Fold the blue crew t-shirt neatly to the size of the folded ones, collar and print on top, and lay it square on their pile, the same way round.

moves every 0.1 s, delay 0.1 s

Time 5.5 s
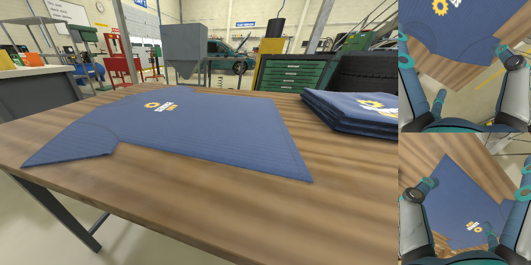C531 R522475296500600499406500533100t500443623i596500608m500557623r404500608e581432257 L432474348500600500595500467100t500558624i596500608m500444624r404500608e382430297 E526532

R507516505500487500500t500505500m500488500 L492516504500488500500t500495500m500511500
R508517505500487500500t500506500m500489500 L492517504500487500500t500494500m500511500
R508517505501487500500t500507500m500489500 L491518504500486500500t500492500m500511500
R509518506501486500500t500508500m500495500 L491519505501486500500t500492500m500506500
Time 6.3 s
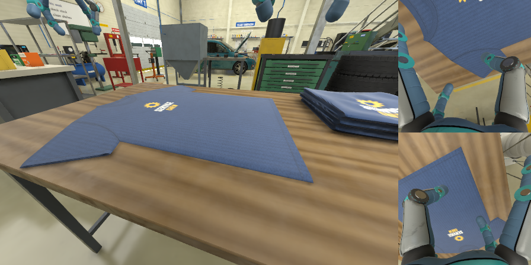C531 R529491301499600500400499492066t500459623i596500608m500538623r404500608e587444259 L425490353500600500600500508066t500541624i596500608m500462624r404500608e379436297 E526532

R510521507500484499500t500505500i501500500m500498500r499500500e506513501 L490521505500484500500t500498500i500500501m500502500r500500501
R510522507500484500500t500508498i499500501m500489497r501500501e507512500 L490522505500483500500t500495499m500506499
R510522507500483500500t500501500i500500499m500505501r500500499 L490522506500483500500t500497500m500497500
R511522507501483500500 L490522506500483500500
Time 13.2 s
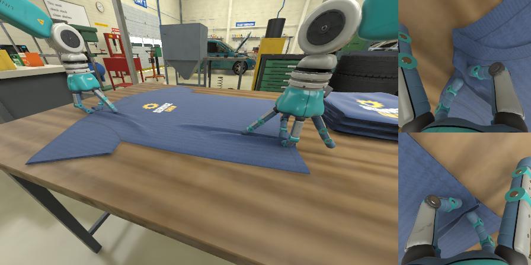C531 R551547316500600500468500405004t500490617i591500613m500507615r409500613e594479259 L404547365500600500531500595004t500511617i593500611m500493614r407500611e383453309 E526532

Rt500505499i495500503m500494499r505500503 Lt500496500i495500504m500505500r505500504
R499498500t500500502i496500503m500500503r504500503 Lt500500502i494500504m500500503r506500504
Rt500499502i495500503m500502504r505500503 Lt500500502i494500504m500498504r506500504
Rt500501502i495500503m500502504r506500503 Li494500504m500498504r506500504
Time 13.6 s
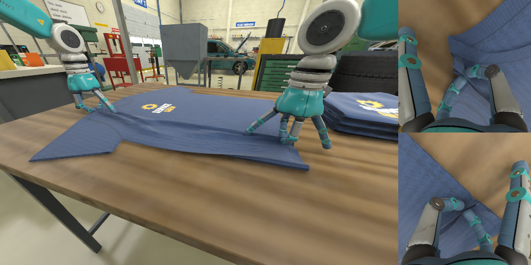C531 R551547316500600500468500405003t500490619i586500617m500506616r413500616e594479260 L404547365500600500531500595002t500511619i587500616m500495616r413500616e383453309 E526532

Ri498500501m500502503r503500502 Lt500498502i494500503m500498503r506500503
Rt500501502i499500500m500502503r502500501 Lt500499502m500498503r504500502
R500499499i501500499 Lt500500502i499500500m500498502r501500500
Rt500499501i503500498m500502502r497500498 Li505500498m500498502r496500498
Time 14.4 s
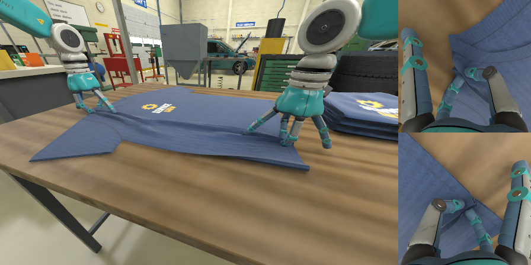C531 R551547316500600500468500405006t500490621i587500616m500510621r412500615e594479260 L404547365500600500531500595005t500509621i586500617m500491621r413500615e383453309 E526532

Ri504500497r495500496 Li507500494r496500497
Rt500501500i503500497m500499500r495500496 Lt500499500m500501499
Rt500508496i501500500m500488494r497500497 Lt500492496i504500496m500512493r499500500
Rt500516490i496500503m500478484r501500500 Lt500485490i502500499m500522484r505500503
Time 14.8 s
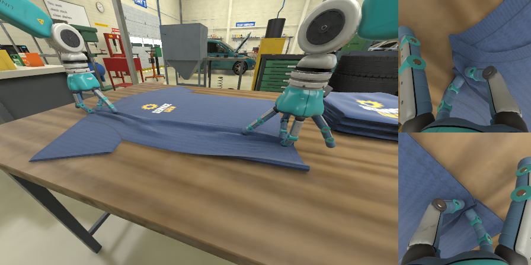C531 R551547316500600500468500405006t500491621i592500612m500510621r407500612e594479260 L404547365500600500531500595005t500509621i589500614m500491621r408500612e383453309 E526532

Rt500519486i495500504m500473478r504500503 Lt500481486i499500501m500526479
Rt500518487i495500504r505500504 Lt500482487i498500502r505500504
Ri494500504r506500504 Li496500503r506500504
Ri494500504r506500504
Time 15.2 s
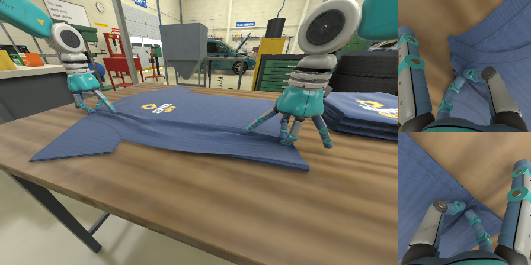C531 R551547316500600500468500405000t500493620i588500615m500507620r411500614e594479260 L404547365500600500531500595000t500507620i588500615m500493620r412500615e383453309 E526532

Ri496500503r506500504 Li497500502r505500503
Ri496500502r506500503 Lr505500503
Ri498500501r506500503 Lr505500503
Ri499500500r505500503 Li499500501
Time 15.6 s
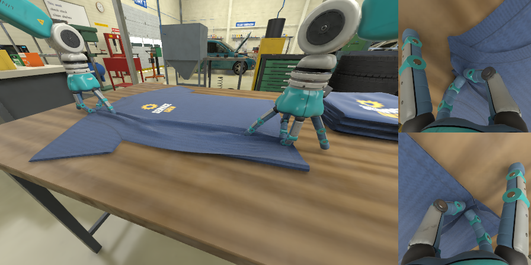C531 R551547316500600500468500405000t500493620i582500619m500507620r418500619e594479260 L404547365500600500531500595000t500507620i585500618m500493620r419500619e383453309 E526532

Ri498500501r506500503 Li498500501
Ri497500501
Rr503500501 Li499500500
Ri497500501r502500501 L499500500
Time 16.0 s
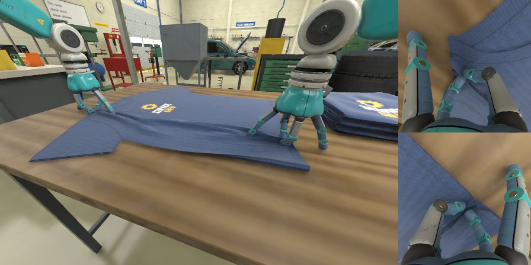C531 R551547316500600500468500405000t500493620i579500620m500507620r423500621e594479260 L404547365500600500532500595000t500507620i581500620m500493620r421500621e383453309 E526532

Ri497500501
Li505500497
Ri498500501
hold
R500496500 L499496500
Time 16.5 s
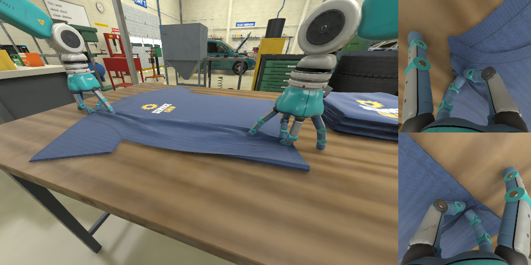C531 R551547316500600500468500405000t500493620i576500621m500507620r423500621e594479260 L404547365500600500532500595000t500506620i582500619m500493620r421500621e383453309 E526532

R500491500 L499492500
R500486500 L500487500
R500483500 L500483500
R501481500 L500480501
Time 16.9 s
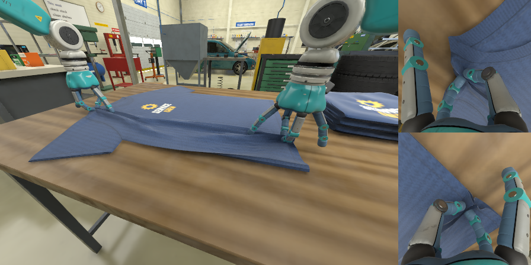C531 R551544316500600500468500405000t500493620i575500622m500507620r424500622e594478259 L404544365500600500531500595000t500506620i584500618m500493620r422500621e382452308 E526532

R501480501 L499480502
R501480501 L499480501
R501481500 L500481501
R500482500e501488500 L500483500
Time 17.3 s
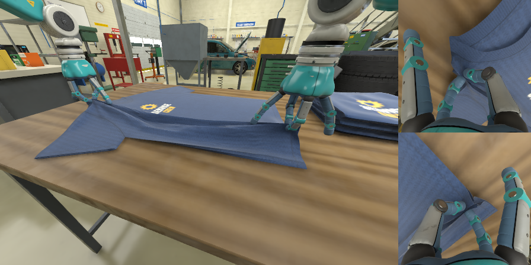C531 R552536317500600500468500405000t500493620i575500622m500507620r424500622e595474260 L404536366500600500531500595000t500506620i585500618m500493620r422500621e381450306 E526532

R500485500 L499485500e500495498
R500489500 L499490500
hold
L500498499
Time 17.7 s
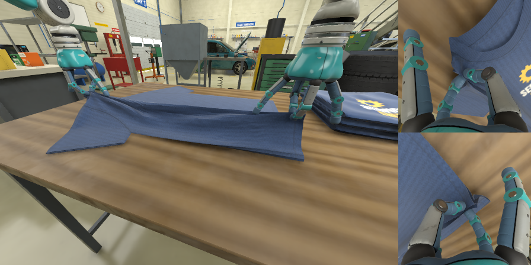C531 R552530317500600500468500405000t500493620i575500622m500507620r424500622e595469260 L404531367500600500531500595000t500506620i585500618m500493620r422500621e380447305 E526532

hold
hold
hold
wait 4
R500493500 L500493500
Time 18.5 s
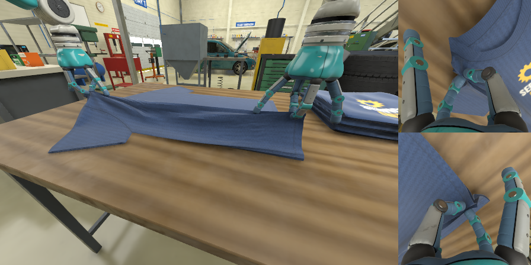C531 R552530317500600500468500405000t500493620i575500622m500507620r424500622e595469260 L404530367500600500531500595000t500506620i585500618m500493620r422500621e380447305 E526532

R501488501501500500500 L500488502
R501484502 L500484503501500500500
R501482503502500499500 L501482503
R501480504 L501480503502500500500
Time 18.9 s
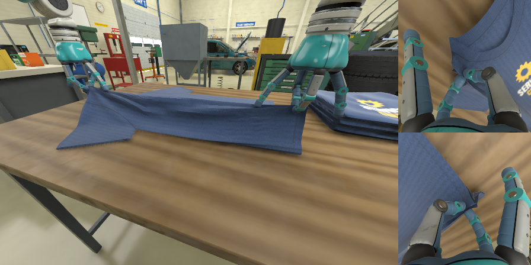C531 R552526318500600501468501405000t500493620i575500622m500507620r424500622e595467260 L405526368500600501531499595000t500506620i585500618m500493620r422500621e380447304 E526532

R502479504 L501479504502500499500
R502478505502500500500 L502478504
R502477506 L502477506502500499500
R502476506502500499500 L502476507
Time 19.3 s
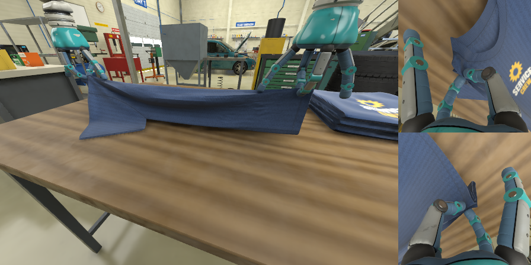C531 R553517320501600504468504405000t500493620i575500622m500507620r424500622e595463260 L405517370501600503531497595000t500506620i585500618m500493620r422500621e380445303 E526532

R502475507502500499500 L502475507502500500500
R502476507502500499500 L502476507502500500500
R503475508502500499500 L503475508503500499500
R503476508503500499500 L503476508
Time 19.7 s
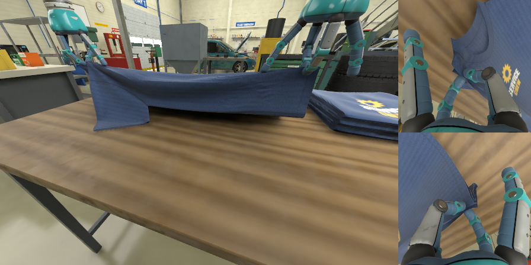C531 R554507324502600506468506405000t500493620i575500622m500507620r424500622e593458260 L406507374502600506531494595000t500507620i585500618m500493620r422500621e380444303 E526532

R503475509503500499500 L503476509502500499500
R503476510502500499500e491487501 L503476510503501499500
R503477510502500499500e490485501 L503477511503501499500
R503479510503500499500 L503478511503500499500
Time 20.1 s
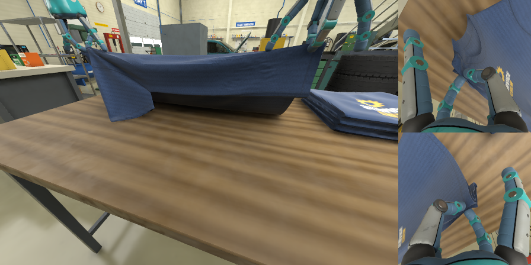C531 R556498328503599509468510406000t500493620i575500622m500507620r424500622e590453261 L408498378504599510532490594000t500507620i585500618m500493620r422500621e382442304 E526532

R504479511503500499500 L504479510
R504479511503500499500 L504480510502500500500
R503481510 L503482511503500500500e510493505
R502483509502500499500 L503483510503500499500
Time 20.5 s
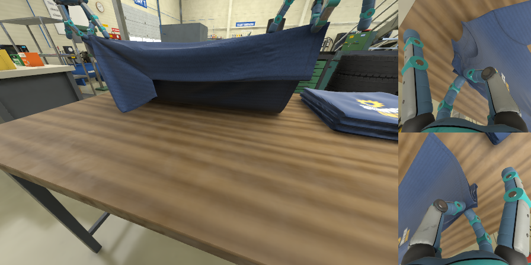C531 R558489334505599513468514406000t500493620i575500622m500507620r424500622e585449261 L410490383504599513531486594000t500507620i585500618m500493620r422500621e386440307 E526532

R503485509503500499500 L503484509502500499500
R503486508 L503486508
R503488507 L502488506502500500500
R501493503501500500500 L501493503
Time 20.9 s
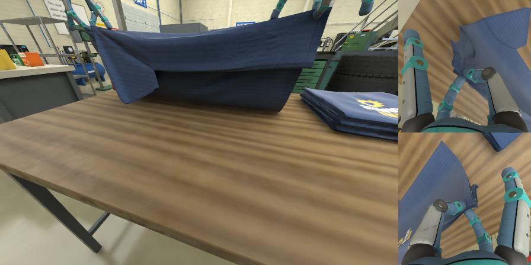C531 R559484338505599516469517407000t500493620i575500622m500507620r424500622e580446262 L411484387505599515531484594000t500507620i585500618m500493620r422500621e390438309 E526532

R499496500
L499498499
hold
hold
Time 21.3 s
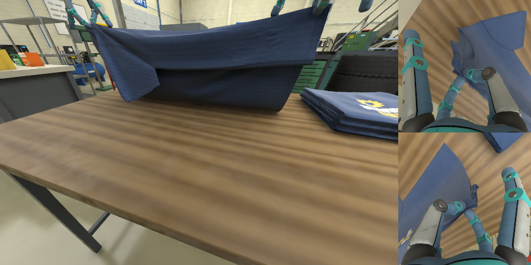C531 R559483338505598517469517407000t500493620i575500622m500507620r424500622e579445263 L411483388505598517531482593000t500507620i585500618m500493620r422500621e391437309 E526532

hold
hold
hold
hold
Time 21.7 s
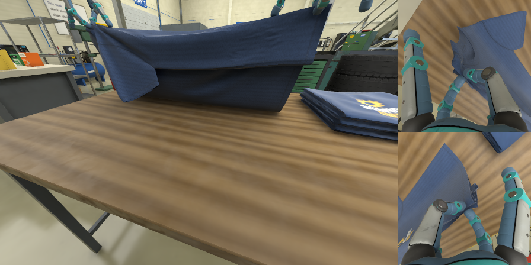C531 R559483338505598517469517407000t500493620i575500622m500507620r424500622e579445263 L411483388505598517531482593000t500507620i585500618m500493620r422500621e391437309 E526532

hold
hold
hold
hold
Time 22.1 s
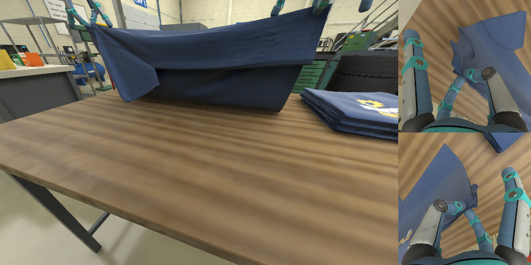C531 R559483338505598517469517407000t500493620i575500622m500507620r424500622e579445263 L411483388505598517531482593000t500507620i585500618m500493620r422500621e391437309 E526532

hold
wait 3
R500501493 L497501495
R499504488 L494504489
R497506484 L493506485
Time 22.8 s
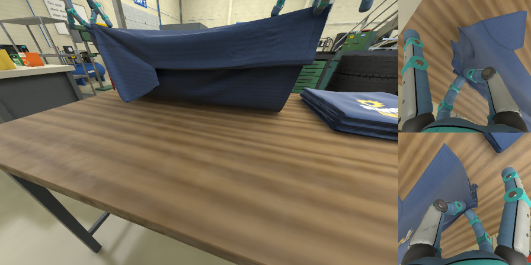C531 R559483338505598517469517407000t500493620i575500622m500507620r424500622e580446262 L411483387505598517531483593000t500507620i585500618m500493620r422500621e390438309 E526532

R495507483 L493507483
R494509482 L493509482
R494511481 L494511482
R494513481 L494512481
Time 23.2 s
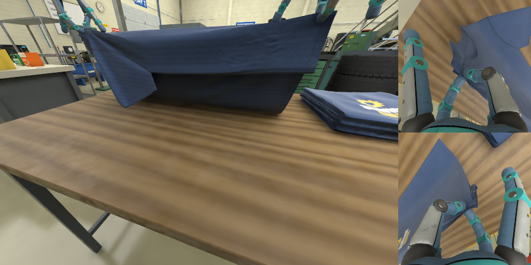C531 R558487331505598517469518407000t500493620i575500622m500507620r424500622e589447260 L408487381505598517531482593000t500507620i585500618m500493620r422500621e383439303 E526532

R494514481e515503493 L493514481
R494516481 L493516481
R494517481 L494518482
R495520482 L494520482
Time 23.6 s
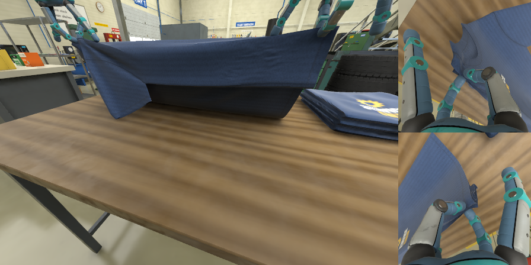C531 R555494323505598517469518407000t500493620i575500622m500507620r424500622e595449257 L406494373505598517531482593000t500507620i585500618m500493620r422500621e376442297 E526532

R495522483 L494521483
R495522484 L494522483
R494522484 L494522483
R495521483 L494521483
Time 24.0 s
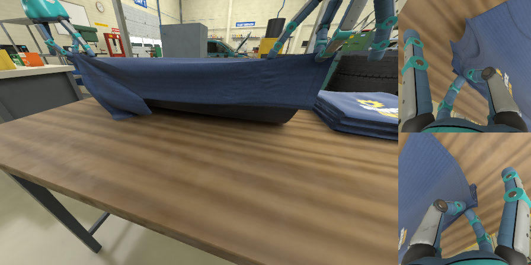C531 R553503316505598517469518407000t500493620i575500622m500507620r424500622e600453255 L403503366505598517532482593000t500507620i585500618m500493620r422500621e371445291 E526532

R495521482 L494520483
R495519482 L494519483
R494517483 L494517483
R494515483 L494516483
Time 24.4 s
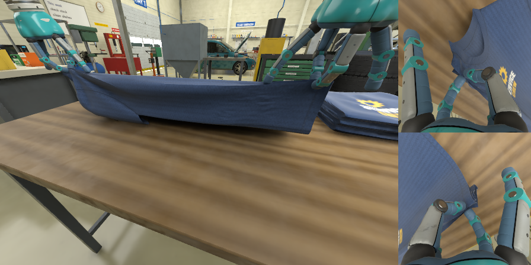C531 R550513309505598517469518407000t500493620i575500622m500507620r424500622e603458254 L401513359505598517532482593000t500507620i585500618m500493620r422500621e367448286 E526532

R495515483 L494514483
R495513484 L494513484
R496512485e502503499 L495511485
R496510487 L495510487e495506491
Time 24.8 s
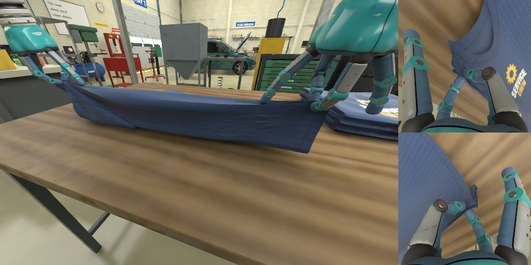C531 R548520302505598517469518407000t500493620i575500622m500507620r424500622e605461253 L399520352505598517532482593000t500507620i585500618m500493620r422500621e364450281 E526532

R497507489 L496508489
R498503493 L498504494
hold
hold
